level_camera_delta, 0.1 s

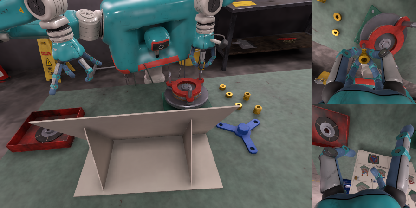R -266 266 465, 0 100 0, 88 0 -48, 53, tips 0 -33 113, 92 0 112, 0 33 114, -96 0 108. L 154 327 612, 0 100 1, -23 1 -97, 18, tips 0 17 123, 16 0 123, 0 -15 123, -16 0 123. Base. Camera 490, -6 64 76, 100 9 0

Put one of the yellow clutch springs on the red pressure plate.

R500500500t500500500i503500497m500501500r501500500 L501514501500500500485t500491495i485500492m500515492r515500493 B500500500
